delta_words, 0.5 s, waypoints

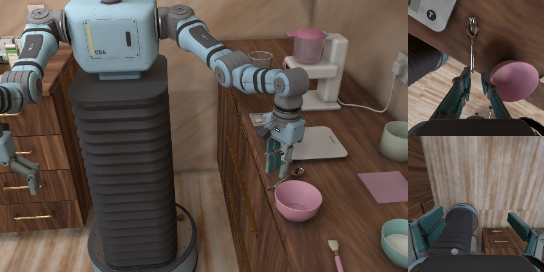R -456 557 653, 0 100 0, -100 0 -9, 120. L 184 567 747, -3 100 -2, 62 0 -79, 22. Camera 640, 0 53 85, 100 1 0

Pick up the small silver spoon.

R right 0 L right 30 down 42 away 35 tipaway 5 cw 2 tipright 7
